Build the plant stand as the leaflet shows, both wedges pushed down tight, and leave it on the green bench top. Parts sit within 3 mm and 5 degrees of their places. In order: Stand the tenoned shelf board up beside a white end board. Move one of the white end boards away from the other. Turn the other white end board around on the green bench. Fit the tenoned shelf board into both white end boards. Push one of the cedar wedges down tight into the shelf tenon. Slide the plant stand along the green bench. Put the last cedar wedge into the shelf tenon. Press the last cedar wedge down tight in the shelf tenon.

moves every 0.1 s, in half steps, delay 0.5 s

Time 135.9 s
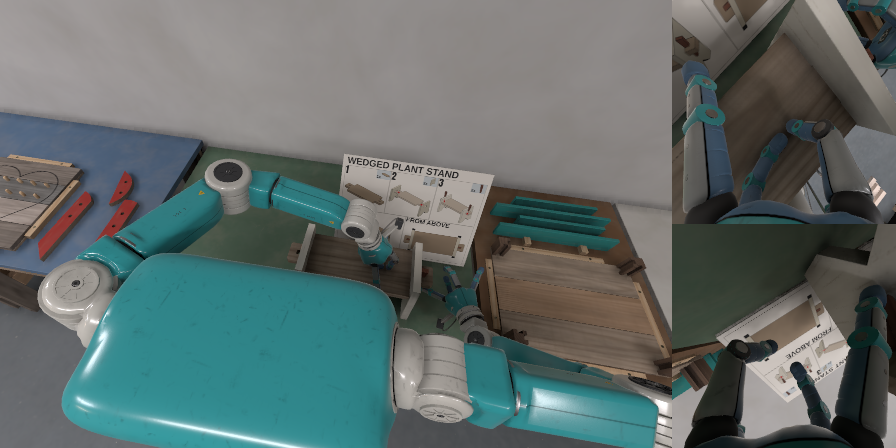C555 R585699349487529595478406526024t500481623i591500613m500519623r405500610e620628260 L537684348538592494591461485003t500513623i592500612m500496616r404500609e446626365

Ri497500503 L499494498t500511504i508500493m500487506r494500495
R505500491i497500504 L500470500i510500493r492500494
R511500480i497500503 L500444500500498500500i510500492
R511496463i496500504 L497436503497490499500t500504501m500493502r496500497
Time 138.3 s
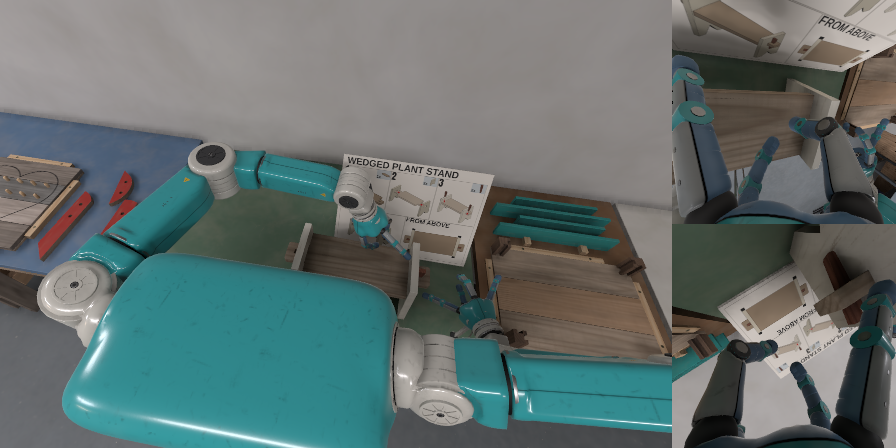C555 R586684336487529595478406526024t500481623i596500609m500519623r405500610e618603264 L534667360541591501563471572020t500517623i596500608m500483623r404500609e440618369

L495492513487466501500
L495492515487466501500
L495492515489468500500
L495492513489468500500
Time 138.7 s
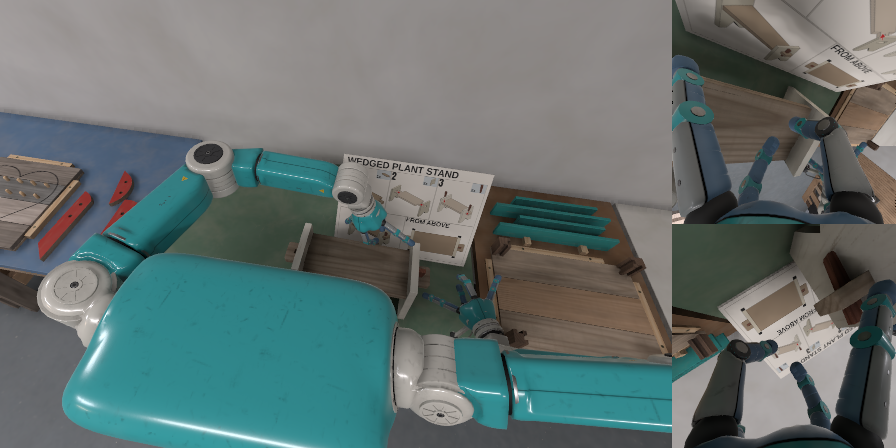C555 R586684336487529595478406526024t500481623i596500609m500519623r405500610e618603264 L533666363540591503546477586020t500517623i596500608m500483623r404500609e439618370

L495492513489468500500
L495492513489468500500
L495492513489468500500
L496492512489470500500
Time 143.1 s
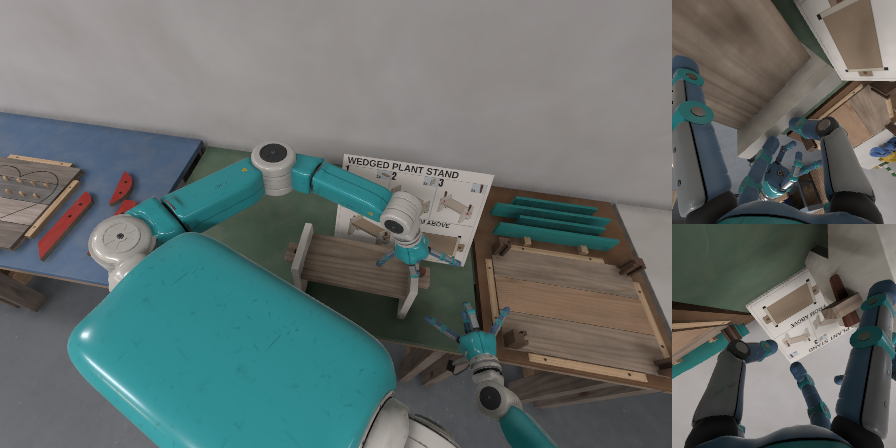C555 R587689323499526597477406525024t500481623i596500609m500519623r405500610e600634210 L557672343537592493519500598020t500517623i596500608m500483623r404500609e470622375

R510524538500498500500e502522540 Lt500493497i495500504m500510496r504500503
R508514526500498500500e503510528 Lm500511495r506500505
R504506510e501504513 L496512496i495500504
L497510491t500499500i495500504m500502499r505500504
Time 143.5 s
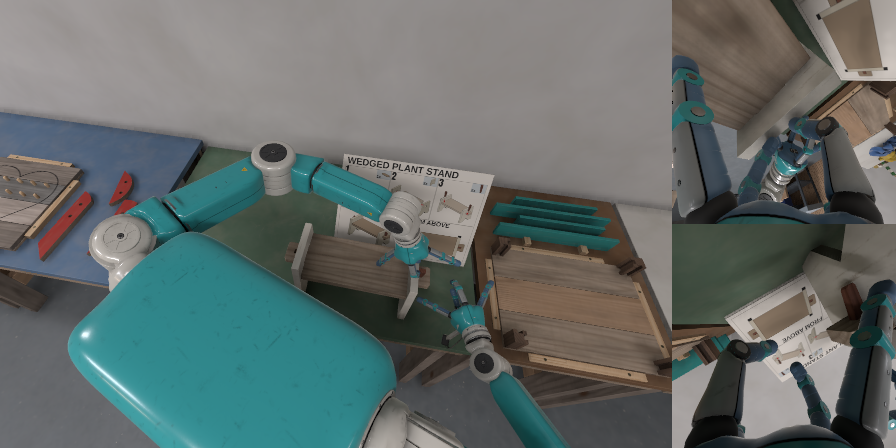C555 R585694339490525596474406521024t500481623i596500609m500519623r405500610e601649221 L557672343538592493519500598020t500516623i596500608m500483623r404500609e470622376

Lt500509505i505500496m500491505r495500496
R500498497 Lt500511505
Lt500512506m500491504
Lt500512506m500491504
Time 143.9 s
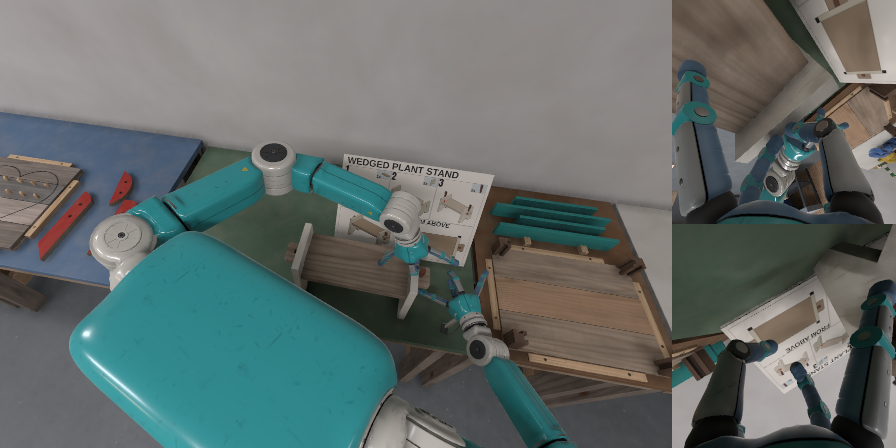C555 R586699347487525596473406521024t500481623i596500609m500519623r405500610e601656229 L557673344538592493519499598003t500509619i592500612m500492618r409500613e470622375

Lt500512506m500490504
R499500504 Lt500513506m500490504
R491502511500502500500 Lt500514506m500490504
R487502515e497512514 Lt500514506m500490505
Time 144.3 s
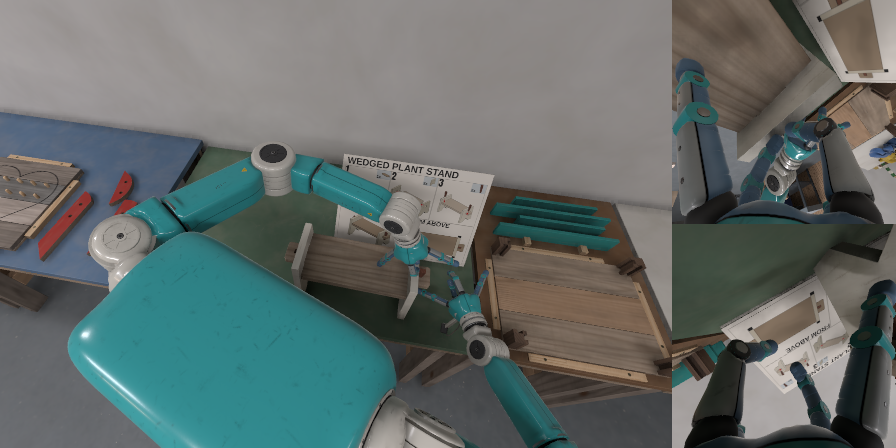C555 R586699346487525596473406521024t500481623i596500609m500519623r405500610e601656229 L556673343537593493519500598008t500512620i595500609m500490620r405500610e470622375

R488500517e505498520 Lt500515506m500490505
R493498515e510490521 Lt500515506m500489505
R496498513e508492517 Lt500515505
R497496508e507492513 Lt500516505m500489504
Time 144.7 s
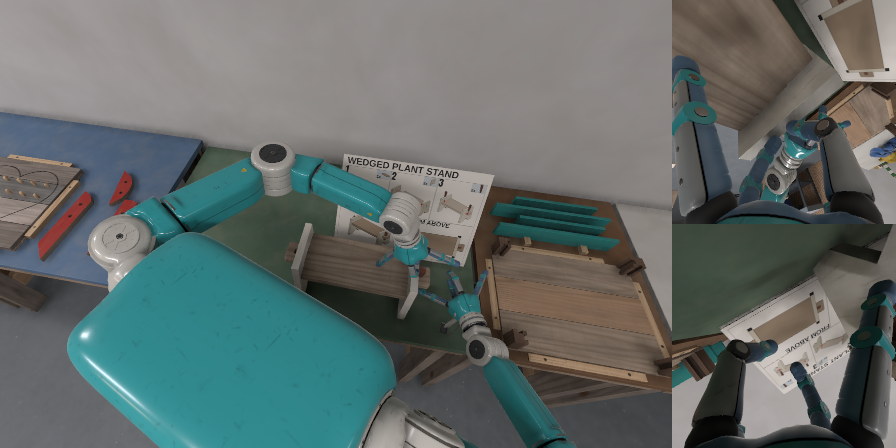C555 R585699347488525596473406521024t500481623i596500609m500519623r405500610e600657230 L556673343537593493519500598013t500513621i596500609m500486621r404500609e470622375

R499494504i499500501e507490507 Lm500489504
R497490503499500501500e506490506 L500516503t500515505m500488504
R497490503499500504500e504492501 L500520503
R499488504498502507500i499500500e504492504 L500524503
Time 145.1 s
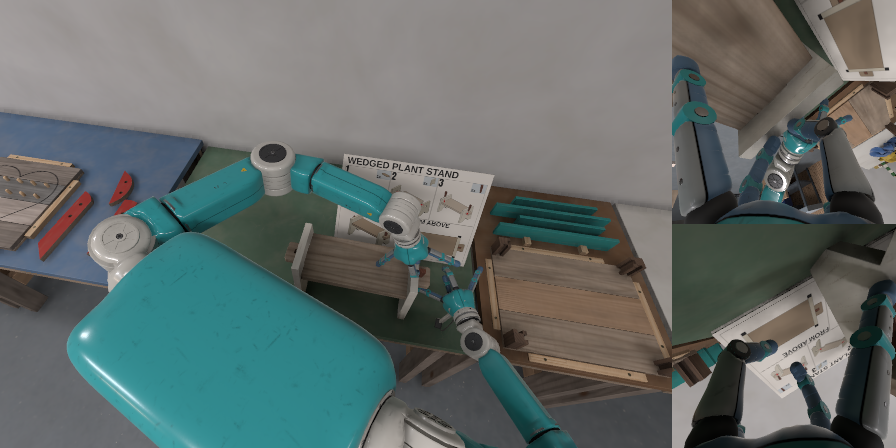C555 R583699350488524596473406521024t500481623i596500609m500519623r405500610e601657233 L556673343537592493519500598016t500515622i596500609m500485622r404500609e470622375

R499486504498502510500 L500526503
R500484506500502511500i502500498 L500530503
R500480506498502513500i504500496 L500532503t500513504m500488504
R498476507498502516500 L500534503
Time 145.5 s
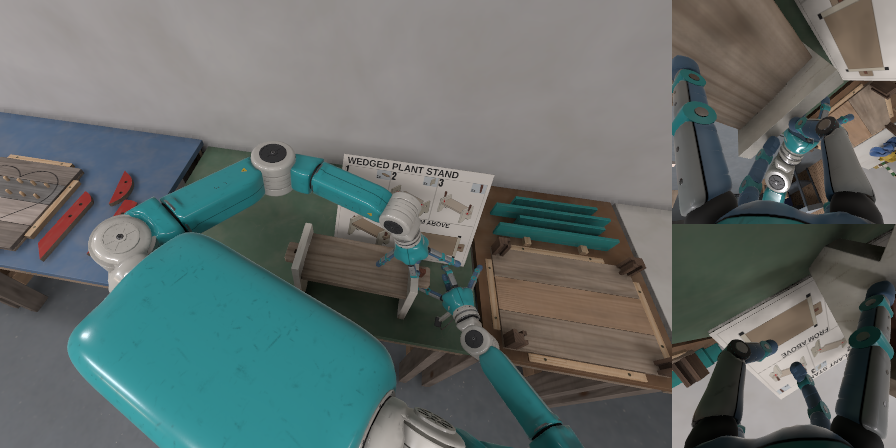C555 R583699351487525596473406521024t500481623i595500610m500519623r405500610e602654235 L556672343538592493519500598019t500516623i596500609m500484623r404500609e470622375

R497472508500502517500i505500496
L499534501
R497470508500502517500i505500496 Lm500489505
hold
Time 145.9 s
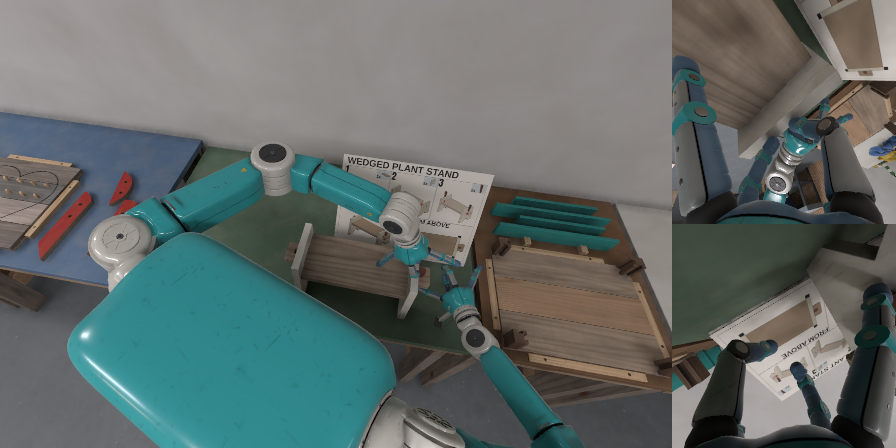C555 R583699351487526596475406523024t500481623i593500611m500519623r405500610e603654235 L556673343538592493519500598019t500516623i596500609m500484622r404500609e470622375

R498472507500502520500 Lt500513506m500488506
hold
hold
Ri505500495 Lm500488506
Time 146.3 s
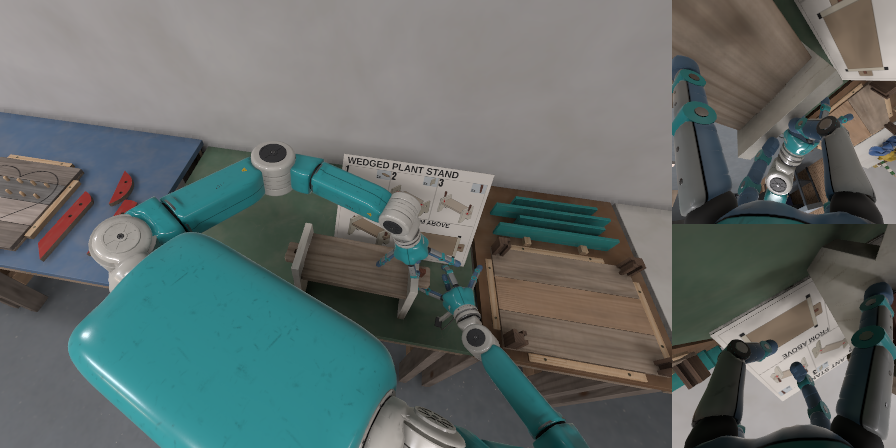C555 R583699351488527595474406523024t500481623i594500610m500519623r405500610e603652236 L557673343538592493519500598019t500516622i596500609m500483622r404500609e470622375

R496472507498502521500 Lt500513505
R496468507498502524500 L499536501
R497466508497502525500i504500496 L499538501
R497462511498502527500i506500494 L499540501
R496460510500502528500 L499542501t500512504m500487505
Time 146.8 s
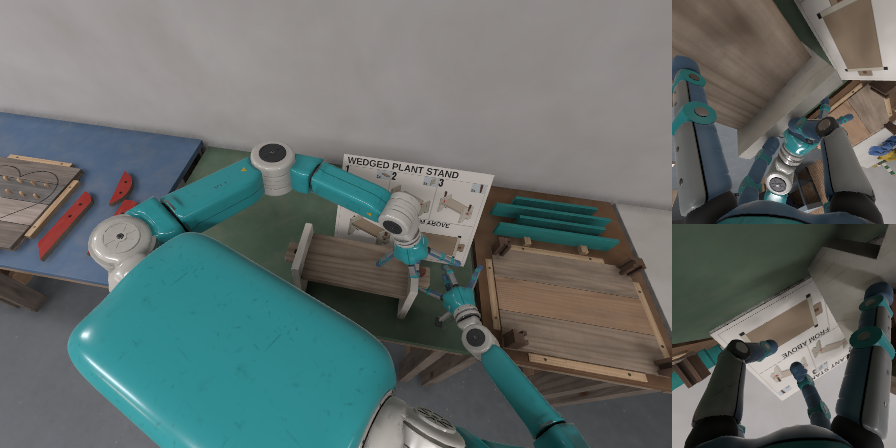C555 R583699351488527596474406523024t500481623i594500610m500519623r405500610e603653235 L557672343538592493519500598019t500516623i596500609m500483623r404500609e470622375

R496456510498502530500i508500492 Lm500486505
R494456511498502530500 Lt500511504
R496454513
R494456511500502531500i510500490
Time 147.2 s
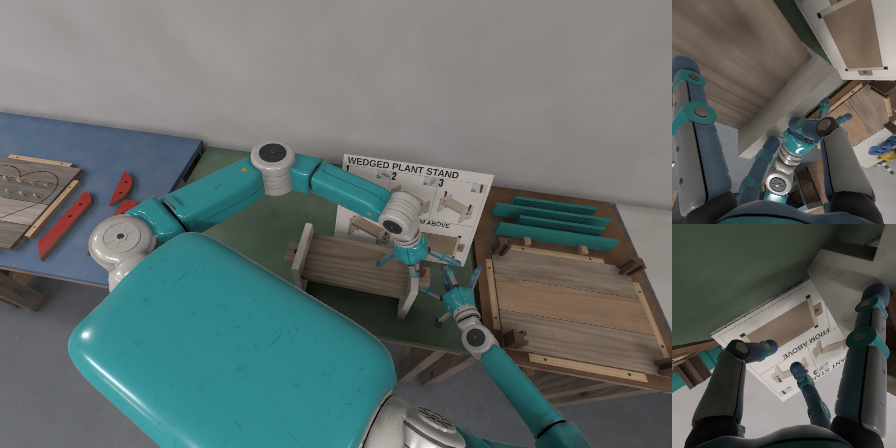C555 R583699350488528595475406524024t500481623i593500612m500519623r405500610e604651236 L557672343539592493519500598019t500516623i596500609m500484623r404500609e469622376

Ri510500489 Lm500485506
Ri511500489
Ri511500488 Lt500510505
Ri512500487
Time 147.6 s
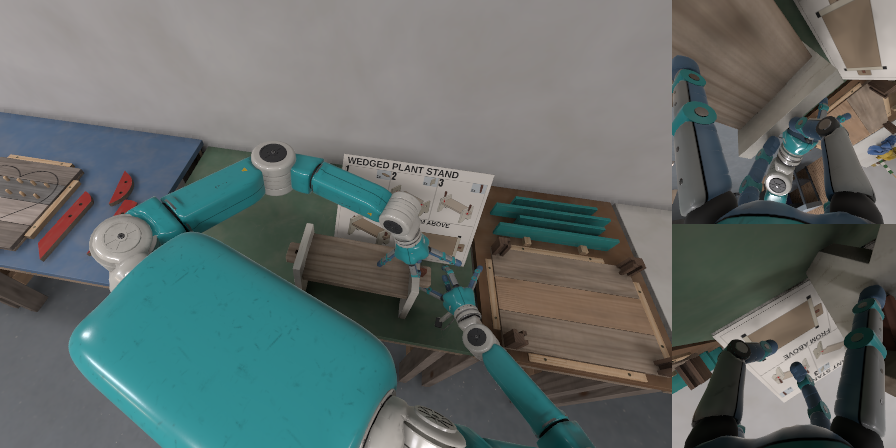C555 R583699350488528595475406525024t500481623i591500613m500519623r405500610e604651236 L557672343539592493519500598019t500517623i596500609m500484623r404500609e470622375

R493460510500502528500i512500487 L493540498m500484506
R493466507501502524500i512500486 L493538498t500510504
R494474506503502520500i512500486 L493534498
R493482504501500516500i512500486 L496528499
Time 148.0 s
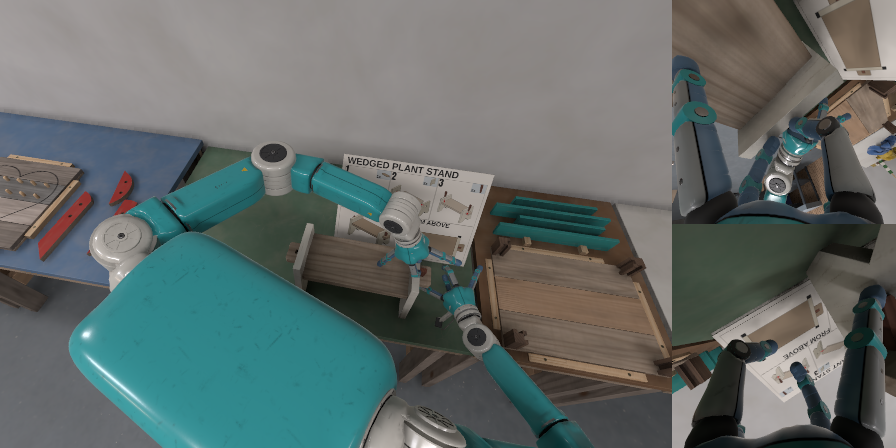C555 R583699350488528595475406525024t500481623i592500612m500519623r405500610e604651236 L557672343539592493519500598019t500517623i596500609m500484623r404500609e470622375

R493490501498500513500i512500486 L496524499
R494498500498500510500i512500486 L496518499
R494502500500498508500i511500485 L496512499
R494506497500498506500i511500486 L496506499t500509503m500483505
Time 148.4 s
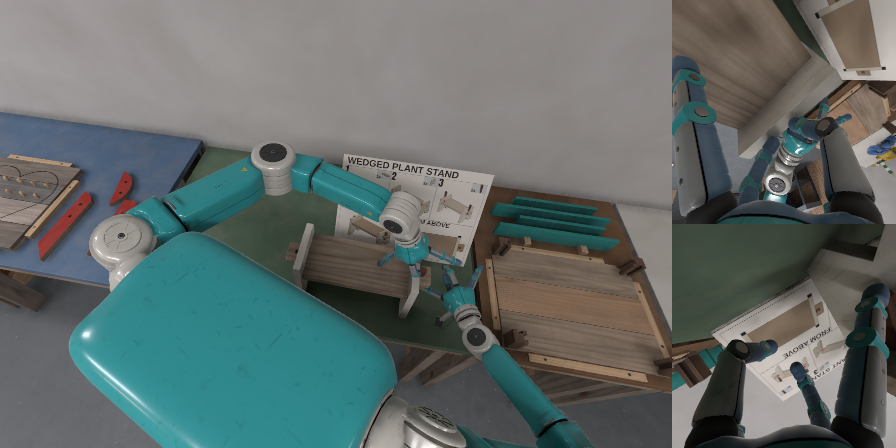C555 R583698351488527596474406523024t500481623i593500611m500519623r405500610e604651236 L557672343539592493519500598019t500516623i596500609m500484623r404500609e469622376

R493506496500500503500i511500485 L496498499
Ri511500485 L497488500
R492502497i510500485 L499476499t500502501m500489503
R490500498499498501500i507500488 L499464499t500494498m500499500
